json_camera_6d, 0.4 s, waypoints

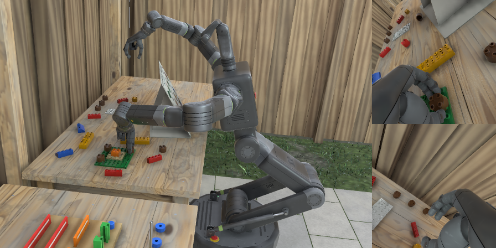R -276 -359 1965, -6 92 38, -99 -10 8, 38, tips 15 20 124, 24 73 125, 6 73 125, -10 40 66, -22 39 60. L -234 101 1548, -5 92 39, 10 39 -92, 24, tips 16 -26 124, 24 -66 125, 6 -64 124, -10 -43 56, -22 -42 51. Base. Camera 724, 6 -92 -38
{"right": {"position": [-0.276, -0.359, 1.965], "rotation": [-0.111, 0.371, -0.922, -0.992, -0.101, 0.079], "gripper": 0.038, "thumb": [0.015, 0.020, 0.124], "index": [0.024, 0.073, 0.125], "middle": [0.006, 0.073, 0.125], "ring": [-0.010, 0.040, 0.066], "little": [-0.022, 0.039, 0.060]}, "left": {"position": [-0.234, 0.101, 1.548], "rotation": [0.994, 0.011, 0.109, 0.096, 0.390, -0.916], "gripper": 0.024, "thumb": [0.016, -0.026, 0.124], "index": [0.024, -0.066, 0.125], "middle": [0.006, -0.064, 0.124], "ring": [-0.010, -0.043, 0.056], "little": [-0.022, -0.042, 0.051]}, "base": [0.000, 0.000, 0.000]}

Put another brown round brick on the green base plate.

{"right": {"position": [-0.276, -0.359, 1.964], "rotation": [-0.113, 0.368, -0.923, -0.991, -0.104, 0.080], "gripper": 0.038, "thumb": [0.015, 0.020, 0.124], "index": [0.024, 0.074, 0.125], "middle": [0.006, 0.073, 0.125], "ring": [-0.010, 0.040, 0.064], "little": [-0.022, 0.039, 0.060]}, "left": {"position": [-0.233, 0.099, 1.546], "rotation": [0.994, 0.021, 0.111, 0.095, 0.384, -0.919], "gripper": 0.028, "thumb": [0.016, -0.023, 0.124], "index": [0.024, -0.068, 0.125], "middle": [0.006, -0.066, 0.125], "ring": [-0.010, -0.043, 0.056], "little": [-0.022, -0.042, 0.051]}, "base": [0.000, 0.000, 0.000]}
